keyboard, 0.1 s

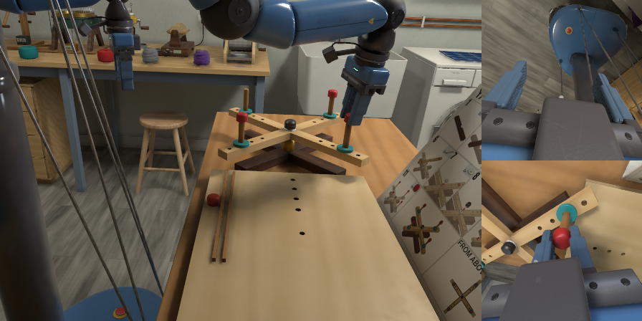R 254 277 851, -12 99 12, 30 15 -94, 25. L -296 262 1045, 0 100 0, 39 0 -92, 94. Base. Camera 438, 1 42 91, 100 -3 0

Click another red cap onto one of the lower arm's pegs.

R> f1 w1 k2 l2 x25
